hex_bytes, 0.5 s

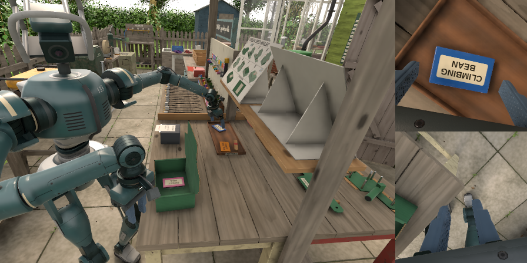R -145 486 400, 0 100 0, -48 0 -88, 30. L 160 594 1218, 29 94 17, 52 0 -85, 108. Base. Camera 648, 2 48 88, 100 -5 0

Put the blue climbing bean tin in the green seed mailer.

800800800800800800BA27A38059987F87F981A051800800800
